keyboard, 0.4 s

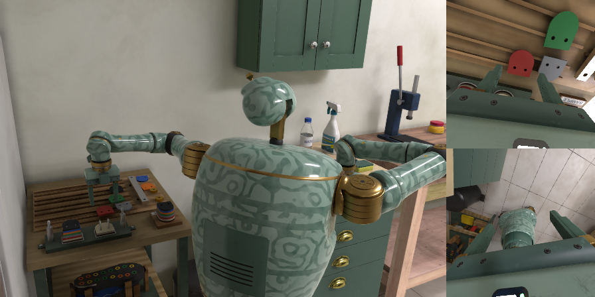R 429 628 1241, 0 100 0, 87 0 -49, 110. L -408 638 1252, -1 100 -1, 89 1 46, 71. Base. Camera 1564, 1 33 94, 100 -2 0

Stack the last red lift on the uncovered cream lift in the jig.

L> a1 f24 s1 x5
